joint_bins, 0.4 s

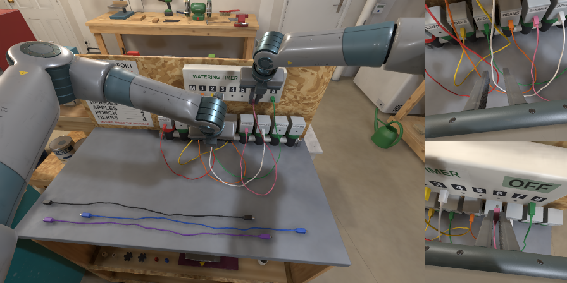R joints 107 23 -111 89 -103 64 -108, 784 -106 268, 50 0 -87, -1 -100 0, 13. L joints 98 20 -109 113 59 -76 100, 637 36 171, 50 0 -87, -1 -100 0, 30. Torso joints 800. Base. Head 4 44. Camera 139 5 669, 71 5 -70, 7 -100 0

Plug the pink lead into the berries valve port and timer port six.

125 124 129 116 131 126 119 1 128 128 128 128 128 128 128 61 128 128 128 128 128 128
